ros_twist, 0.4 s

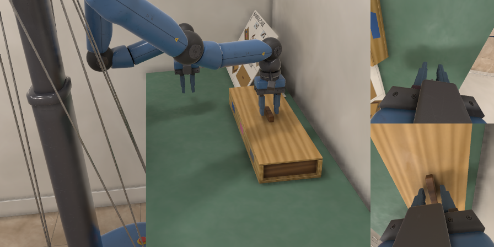R 596 43 100, 0 0 -100, 100 1 0, 40. L 331 280 103, 0 0 -100, -100 0 0, 26. Base. Camera 258 -1341 825, 3 88 -47, 100 -7 -7

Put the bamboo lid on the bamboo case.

right_twist: {linear: {x: -0.101, y: -0.040, z: 0.124}, angular: {x: 0.04, y: -0.04, z: 0.00}}
right_gripper: {position: 0.060}
left_twist: {linear: {x: 0.000, y: 0.000, z: 0.000}, angular: {x: 0.00, y: 0.00, z: 0.00}}
left_gripper: {position: 0.026}
cmd_vel: {linear: {x: 0.000, y: 0.000}, angular: {z: 0.000}}
